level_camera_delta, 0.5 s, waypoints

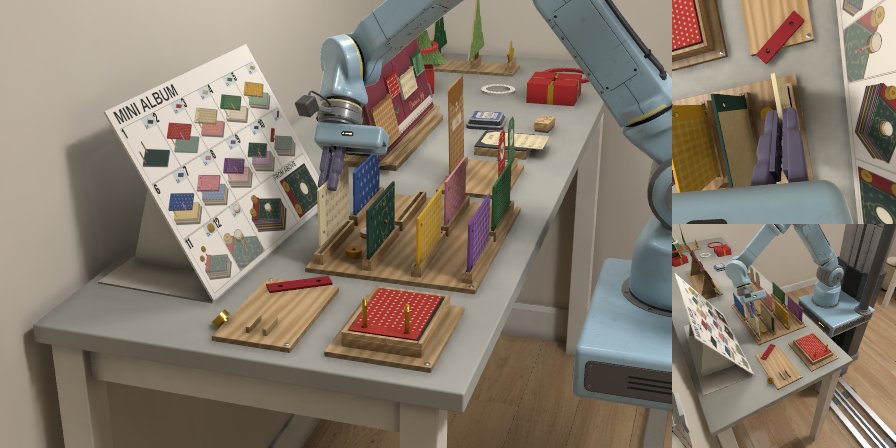R -24 569 1567, -20 80 -57, -94 1 34, 3. Camera 683, -1 38 93, 100 2 0

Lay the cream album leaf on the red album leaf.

R504423473492499479497
